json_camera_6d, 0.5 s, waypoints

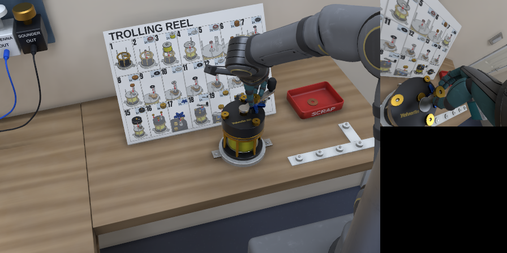R 151 -70 1002, 5 71 70, 49 -63 60, 28, tips 12 19 104, 20 59 105, 5 59 105. Base. Camera 1658, -6 -71 -70
{"arm": {"position": [0.151, -0.070, 1.002], "rotation": [-0.872, -0.312, 0.377, 0.487, -0.634, 0.601], "gripper": 0.028, "thumb": [0.012, 0.019, 0.104], "index": [0.020, 0.059, 0.105], "middle": [0.005, 0.059, 0.105]}, "base": [0.000, 0.000, 0.000]}

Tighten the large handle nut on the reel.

{"arm": {"position": [0.151, -0.067, 1.002], "rotation": [-0.890, 0.355, -0.286, -0.452, -0.606, 0.655], "gripper": 0.031, "thumb": [0.013, 0.017, 0.104], "index": [0.020, 0.061, 0.105], "middle": [0.005, 0.060, 0.105]}, "base": [0.000, 0.000, 0.000]}
